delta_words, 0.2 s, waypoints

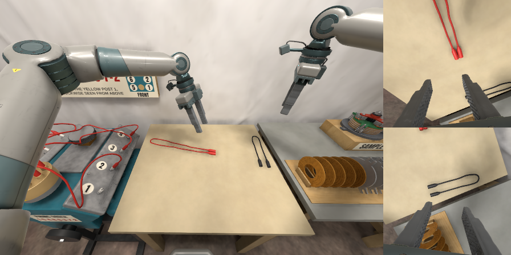R 371 273 444, 0 100 0, 53 0 85, 56. L 44 365 443, 36 92 -17, 42 0 91, 56. Base. Head 0 40. Camera 571, 0 65 76, 100 0 0

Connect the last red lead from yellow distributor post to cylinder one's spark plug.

R right 16 down 13 away 2 tipnear 3 ccw 9 tipright 5 L right 54 down 63 away 3 tipnear 4 ccw 12 tipright 12 B500500500 E500500
